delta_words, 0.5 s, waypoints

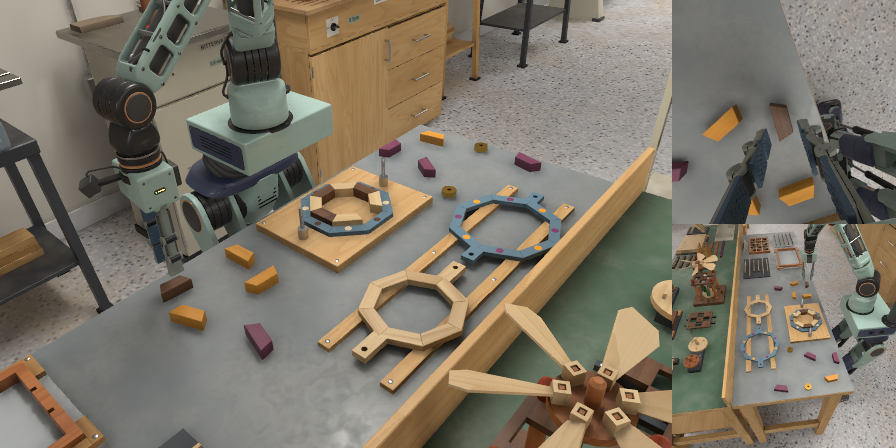R -322 583 778, -1 100 1, -66 -1 75, 38. Base. Camera 662, -3 56 83, 100 5 0

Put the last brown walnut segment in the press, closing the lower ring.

R left 1 down 44 near 3 tipaway 0
